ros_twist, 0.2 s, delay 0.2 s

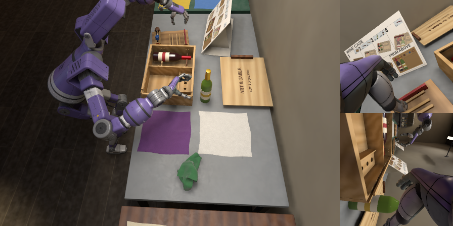R 593 -285 168, 87 3 -49, 8 98 20, 94, tips 15 -8 124, 21 101 125, 4 101 125, -12 101 122. L 619 271 171, 7 -1 -100, -100 7 -7, 60, tips 15 -9 124, 21 -85 125, 4 -84 125, -13 -86 122. Base. Camera 452 -1133 1202, 2 56 -83, 99 -10 -4

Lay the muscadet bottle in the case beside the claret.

right_twist: {linear: {x: 0.046, y: 0.017, z: -0.013}, angular: {x: -0.24, y: -0.29, z: 0.43}}
right_gripper: {position: 0.092}
right_thumb: {thumb_x: 0.000, thumb_y: 0.000, thumb_z: 0.000}
right_index: {index_x: 0.000, index_y: -0.005, index_z: 0.000}
right_middle: {middle_x: 0.000, middle_y: -0.007, middle_z: 0.000}
right_ring: {ring_x: 0.000, ring_y: 0.000, ring_z: 0.000}
left_twist: {linear: {x: 0.000, y: 0.000, z: 0.000}, angular: {x: 0.00, y: 0.00, z: 0.00}}
left_gripper: {position: 0.060}
left_thumb: {thumb_x: 0.000, thumb_y: 0.000, thumb_z: 0.000}
left_index: {index_x: 0.000, index_y: 0.000, index_z: 0.000}
left_middle: {middle_x: 0.000, middle_y: 0.000, middle_z: 0.000}
left_ring: {ring_x: 0.000, ring_y: 0.000, ring_z: 0.000}
cmd_vel: {linear: {x: 0.000, y: 0.000}, angular: {z: 0.00}}
